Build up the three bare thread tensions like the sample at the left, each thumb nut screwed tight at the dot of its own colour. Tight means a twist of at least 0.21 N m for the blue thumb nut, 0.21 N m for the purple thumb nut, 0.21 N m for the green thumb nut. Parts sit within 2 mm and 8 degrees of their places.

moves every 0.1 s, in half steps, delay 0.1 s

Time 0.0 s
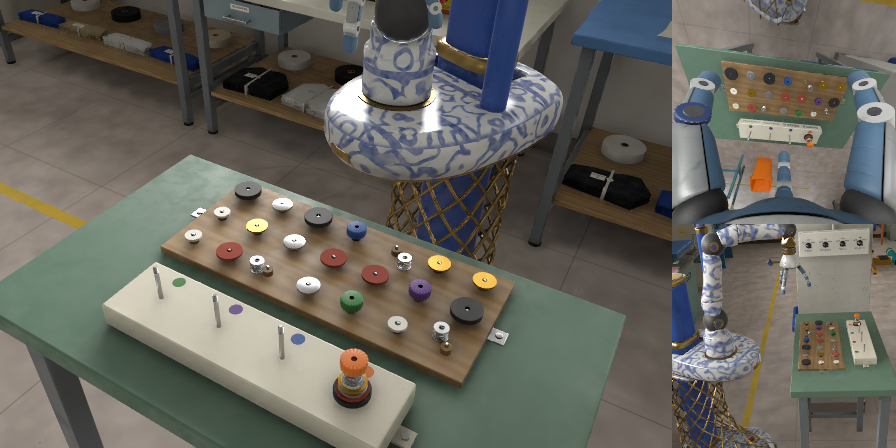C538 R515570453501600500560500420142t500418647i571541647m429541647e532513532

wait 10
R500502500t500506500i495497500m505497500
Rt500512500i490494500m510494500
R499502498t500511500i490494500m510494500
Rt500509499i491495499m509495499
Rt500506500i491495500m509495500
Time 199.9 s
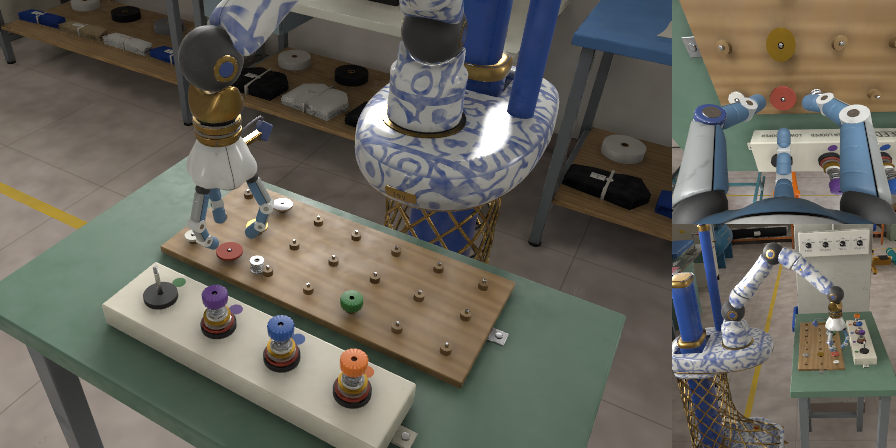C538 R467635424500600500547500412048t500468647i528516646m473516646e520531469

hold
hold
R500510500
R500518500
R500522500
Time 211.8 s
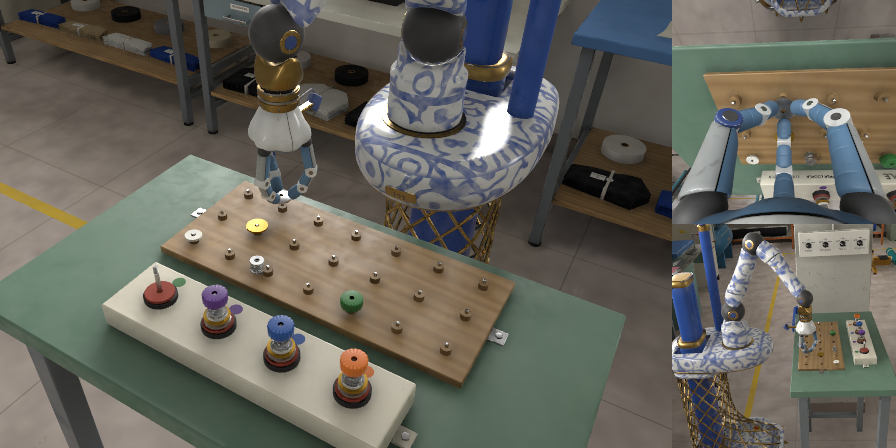C538 R483636452500600500547500412017t500484647i515509647m486508648e530518488

R456454430
R450466422
R448474418
R450480418
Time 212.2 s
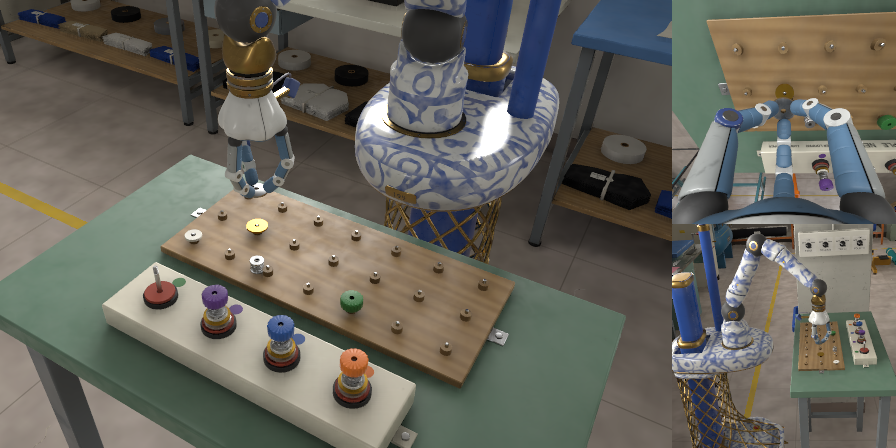C538 R474625438500600501547501412017t500484647i515509647m486508648e527521482

R447482417
R447484417
R447488417e464556442
R447492417e461564441
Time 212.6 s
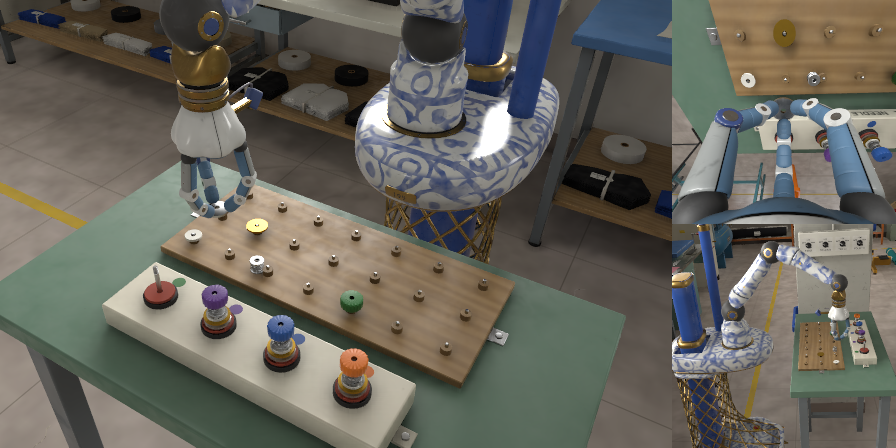C538 R463621420500600501547501412017t500484647i515509647m486508648e520531470

R450496418
R454502427
R460508439
R473512462
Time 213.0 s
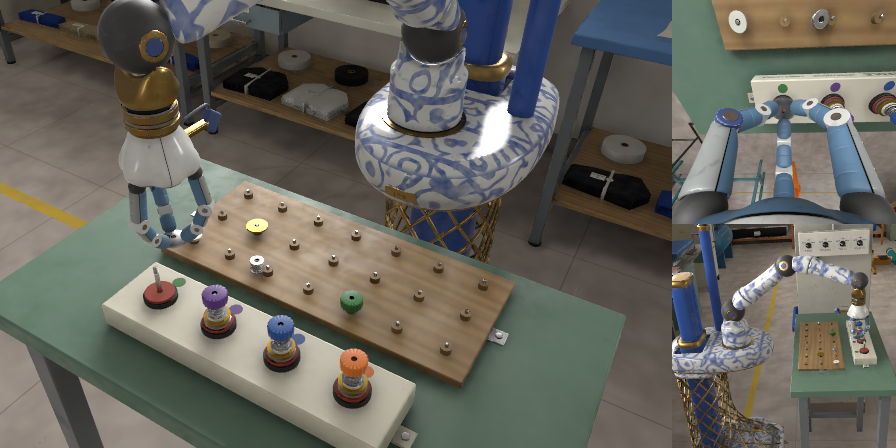C538 R452620402501600501547501412017t500484647i515509647m486508648e510547457

R486512480
R496506491
hold
hold
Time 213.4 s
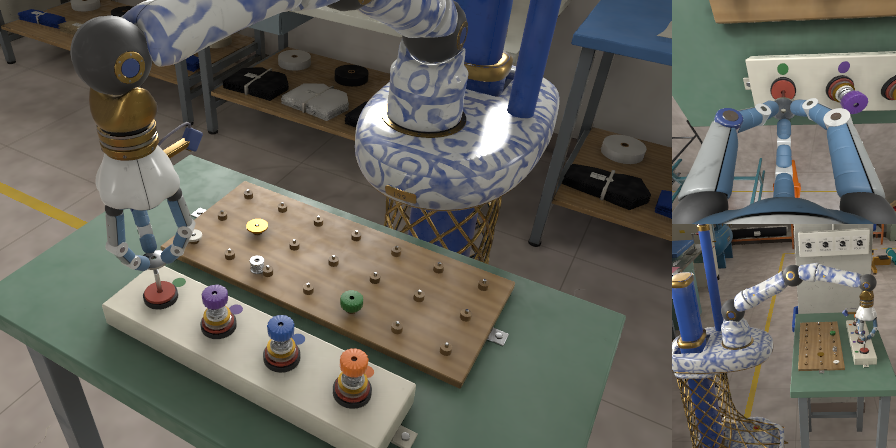C538 R448623396500600500547500412017t500484647i515509647m486508648e505555454

hold
hold
R498504501
R498508501
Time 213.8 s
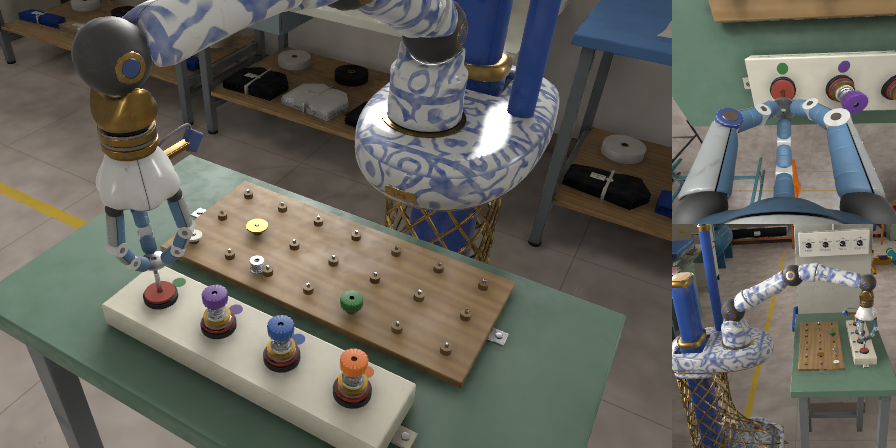C538 R448623396500600500547500412017t500484647i515509647m486508648e505555454

R498512501
R500512500
R500516500
R500522500
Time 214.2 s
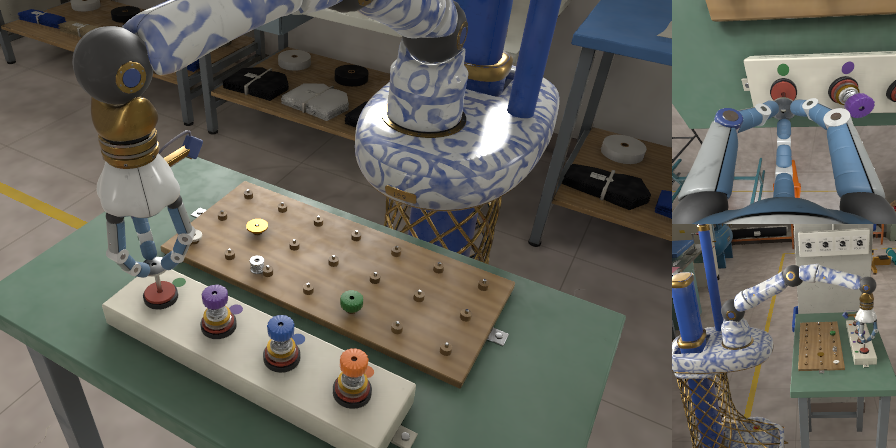C538 R448625396500600500547500412017t500484647i515509647m486508648e505555454

R500530500
R500534500
R500530500
R500524500
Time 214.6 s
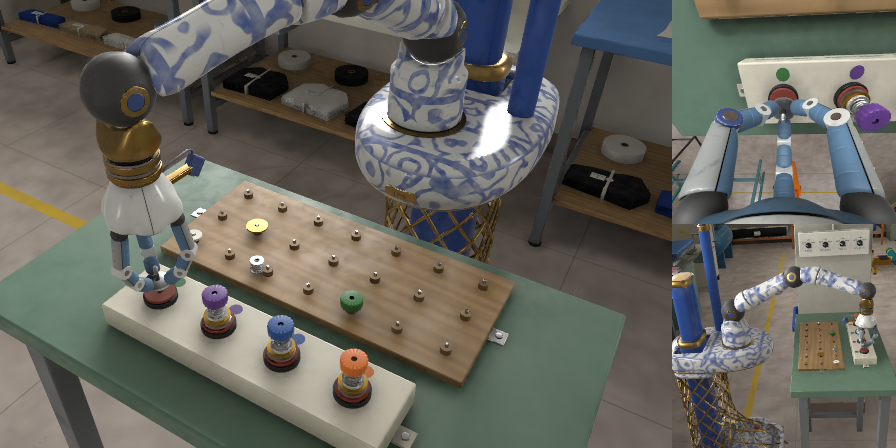C538 R448632396500600500547500412017t500484647i515509647m486508647e505557453

R500516500
R500508500m520488487
Rt500510494i485492491m514492491
Rt500499498i497499496m502499496
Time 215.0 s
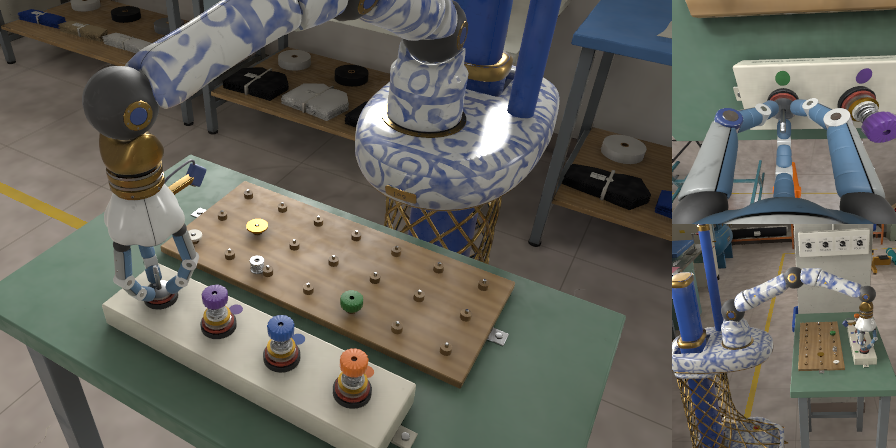C538 R448635396500600500547500412017t500484647i515509647m486508647e504558453

Rt500492500i505503499m494504499
Rt500491501i507504500m492505500
Ri507504501
Rt500497500i503502500
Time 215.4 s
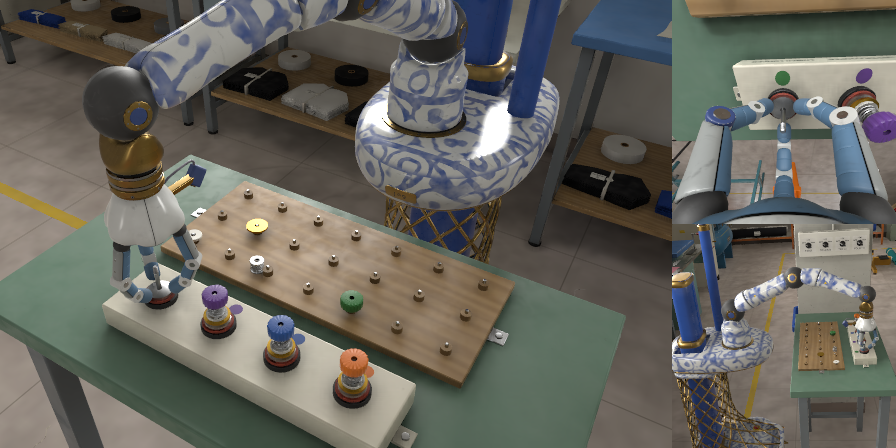C538 R448635396500600500547500412031t500476647i520511646m480512646e504558453

Ri501501500m499500500
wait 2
R501486502t500496500i503502500m497502500
R501470502
R502446504
